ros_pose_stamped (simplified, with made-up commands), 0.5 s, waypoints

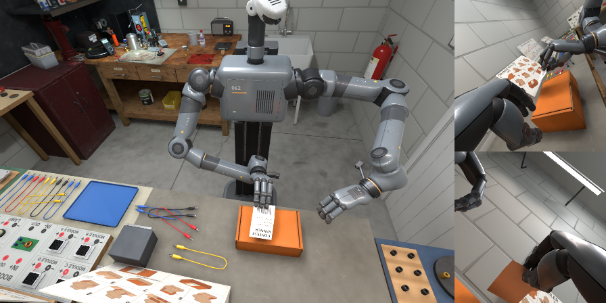R 490 66 166, 95 0 -32, 32 14 94, 0, tips 16 38 123, 24 51 124, 6 52 123, -12 46 120. L 489 277 157, 17 -34 -93, -44 82 -38, 31, tips 17 -23 123, 26 -71 125, 6 -70 124, -15 -71 121. Base. Camera 907 23 831, -70 -13 -70, -14 99 -4
right_pose: {position: {x: 0.4901, y: 0.0658, z: 0.1660}, orientation: {x: 0.532, y: 0.614, z: 0.382, w: 0.440}}
right_gripper: {position: 0.0000}
right_thumb: {thumb_x: 0.0164, thumb_y: 0.0383, thumb_z: 0.1233}
right_index: {index_x: 0.0238, index_y: 0.0505, index_z: 0.1244}
right_middle: {middle_x: 0.0056, middle_y: 0.0517, middle_z: 0.1232}
right_ring: {ring_x: -0.0125, ring_y: 0.0457, ring_z: 0.1201}
left_pose: {position: {x: 0.4891, y: 0.2770, z: 0.1565}, orientation: {x: -0.238, y: 0.952, z: -0.188, w: 0.042}}
left_gripper: {position: 0.0314}
left_thumb: {thumb_x: 0.0168, thumb_y: -0.0226, thumb_z: 0.1234}
left_index: {index_x: 0.0257, index_y: -0.0707, index_z: 0.1246}
left_middle: {middle_x: 0.0056, middle_y: -0.0703, middle_z: 0.1242}
left_ring: {ring_x: -0.0147, ring_y: -0.0708, ring_z: 0.1207}
base: {forward: 0.0000, left: 0.0000, turn_left: 0.000}

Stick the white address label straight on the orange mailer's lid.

right_pose: {position: {x: 0.4871, y: 0.0665, z: 0.1543}, orientation: {x: 0.568, y: 0.578, z: 0.415, w: 0.413}}
right_thumb: {thumb_x: 0.0174, thumb_y: 0.0457, thumb_z: 0.1212}
right_index: {index_x: 0.0233, index_y: 0.0438, index_z: 0.1219}
right_middle: {middle_x: 0.0056, middle_y: 0.0479, middle_z: 0.1216}
right_ring: {ring_x: -0.0126, ring_y: 0.0459, ring_z: 0.1204}
left_pose: {position: {x: 0.4891, y: 0.2772, z: 0.1566}, orientation: {x: -0.238, y: 0.952, z: -0.188, w: 0.042}}
left_gripper: {position: 0.0311}
left_thumb: {thumb_x: 0.0168, thumb_y: -0.0225, thumb_z: 0.1236}
left_index: {index_x: 0.0256, index_y: -0.0706, index_z: 0.1246}
left_middle: {middle_x: 0.0056, middle_y: -0.0705, middle_z: 0.1243}
left_ring: {ring_x: -0.0152, ring_y: -0.0707, ring_z: 0.1207}
